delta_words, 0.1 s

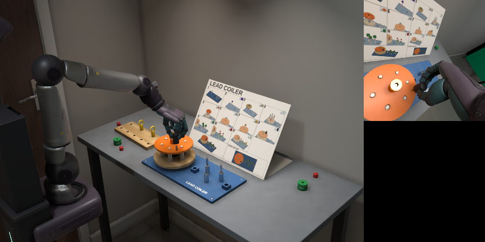R -58 768 1455, 0 100 0, 99 0 -14, 17, tips 15 29 124, 23 61 125, 7 60 125, -10 42 56, -22 42 51. Base. Camera 1733, -2 44 90, 100 5 0

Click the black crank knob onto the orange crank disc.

R down 6 ccw 1 close 15t500513497i499494498m499492496r500500501l501500500 B500500500
